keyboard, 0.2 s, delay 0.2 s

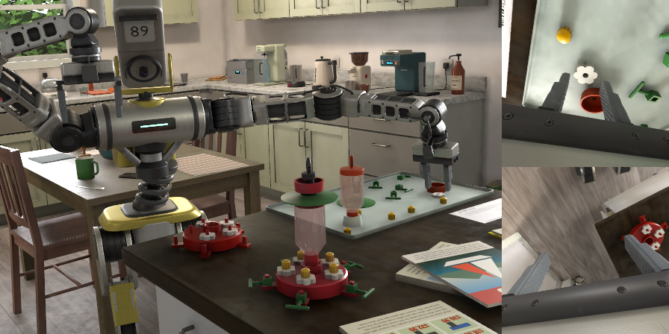R -371 181 1413, 0 100 0, 93 0 36, 110. L 489 448 1647, 14 98 16, -76 0 65, 46. Base. Camera 486, -1 22 98, 100 5 0

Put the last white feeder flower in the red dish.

L> f6
